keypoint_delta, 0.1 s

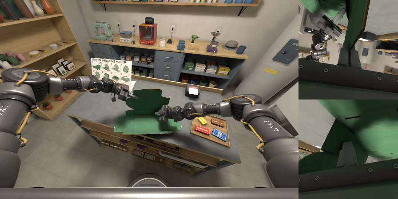R 60 653 456, -55 68 48, -28 39 -88, 0. L -88 499 487, 85 53 2, -3 0 100, 3. Base. Head 0 47. Camera 702, 0 73 68, 100 0 0

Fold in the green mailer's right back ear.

R501474494501498504499501496 L500501500500500497500500506 B500500500
